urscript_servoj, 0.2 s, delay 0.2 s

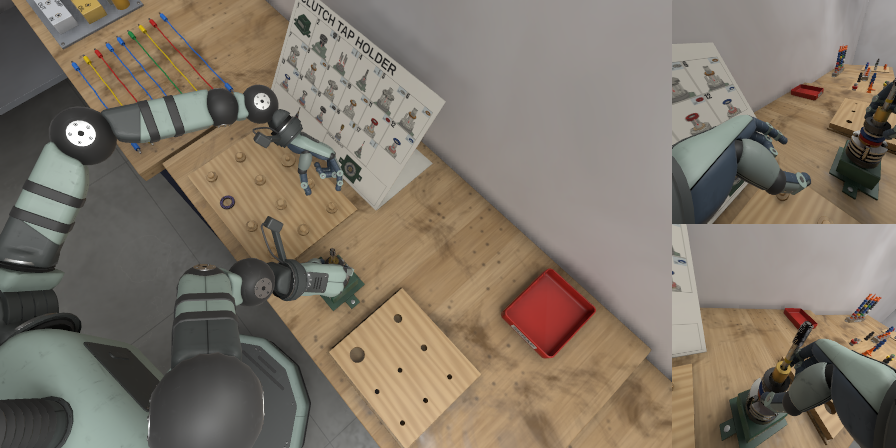R joints 150 -2 49 125 64 -6 94, 469 -105 138, 42 20 -88, 43 -90 0, 23, tips 12 15 105, 12 63 105, 5 38 53, -8 37 47. L joints 111 21 47 64 -8 -51 -20, 582 16 137, -48 -53 -70, -73 68 0, 31, tips 13 -9 104, 13 -70 105, 6 -36 62, -8 -34 56. Torso joints 638. Base. Camera 325 -253 847, 28 26 -93, 63 -77 -3
servoj([2.6240, -0.0393, 0.8555, 2.1853, 1.1247, -0.1043, 1.6372]) # right
rq_move(183) # right
set_thumb([0.012, 0.015, 0.105]) # right
set_index([0.012, 0.063, 0.105]) # right
set_middle([0.005, 0.038, 0.053]) # right
set_ring([-0.008, 0.037, 0.047]) # right
servoj([1.9309, 0.3744, 0.8253, 1.1212, -0.1422, -0.8966, -0.3572]) # left
rq_move(156) # left
set_thumb([0.013, -0.009, 0.104]) # left
set_index([0.013, -0.070, 0.105]) # left
set_middle([0.006, -0.036, 0.062]) # left
set_ring([-0.008, -0.034, 0.056]) # left
set_torso([0.638])
set_base([0.000, 0.000, 0.0000])

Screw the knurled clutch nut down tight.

servoj([2.6370, 0.4815, 0.7169, 2.3516, 0.7258, 0.2897, 0.6572]) # right
rq_move(175) # right
set_thumb([0.012, 0.013, 0.105]) # right
set_index([0.013, 0.065, 0.105]) # right
set_middle([0.005, 0.037, 0.058]) # right
set_ring([-0.008, 0.033, 0.052]) # right
servoj([1.9300, 0.3742, 0.8253, 1.1198, -0.1423, -0.8973, -0.3574]) # left
